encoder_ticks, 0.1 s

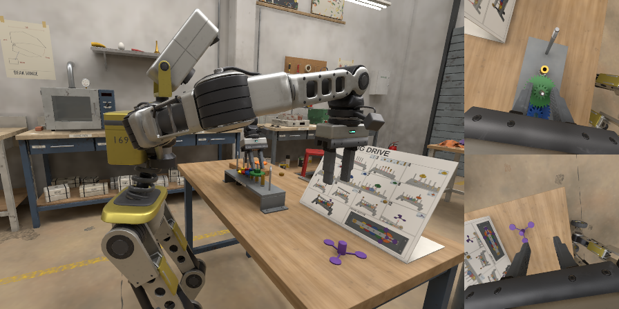R joints 111 51 -99 80 -79 99 -83, 500 -322 246, 0 0 -100, -93 -37 0, 43. L joints 113 59 -118 123 -81 52 -8, 397 149 140, 16 -39 -91, -93 -38 0, 33. Torso joints 403. Base. Camera 232 -822 407, 5 97 -22, 100 -5 2
3305,2628,921,2958,1151,3175,1108,43,3330,2714,705,3449,1125,2638,1953,33,403,0,0,2048

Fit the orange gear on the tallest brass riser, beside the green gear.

3305,2628,921,2958,1151,3175,1108,43,3373,2735,746,3439,1193,2705,1922,33,403,0,0,2048
